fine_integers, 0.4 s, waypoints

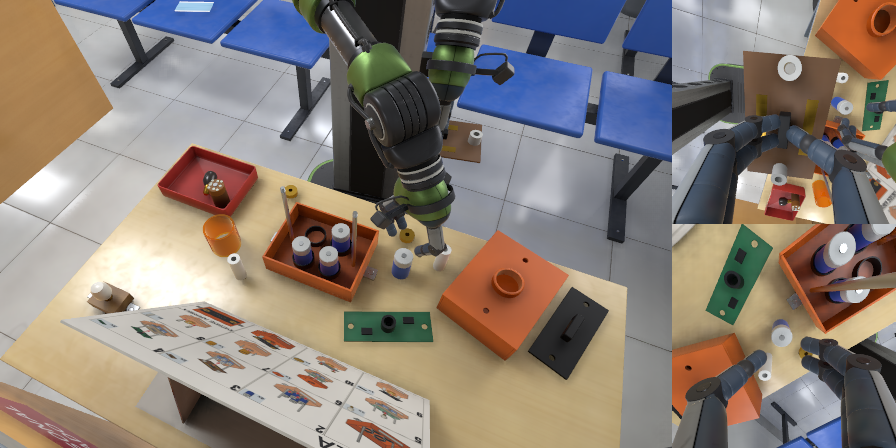R 504 185 121, -4 -5 -100, -60 -80 7, 37, tips 0 -28 146, 12 26 147, -12 26 147. L 355 189 226, -4 0 -100, 100 4 -4, 5, tips 0 11 143, 12 -12 145, -12 -11 145. Base. Camera 888 181 693, -54 -17 -82, -28 96 -2
50433,18508,12087,29233,-9685,-340,3702,0,-2765,14561,1152,2645,14657,-1151,2648,14694,35475,18921,22566,-21605,-22435,408,543,0,1097,14309,1152,-1163,14473,-1151,-1149,14485,0,0,0

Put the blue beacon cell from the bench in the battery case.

50507,18509,7023,29302,-9714,-306,3695,0,-2760,14565,1152,2631,14652,-1152,2654,14689,35438,18897,22681,-21606,-22436,412,0,0,-1249,13072,1151,1281,13111,-1151,1299,13124,1,-4,1
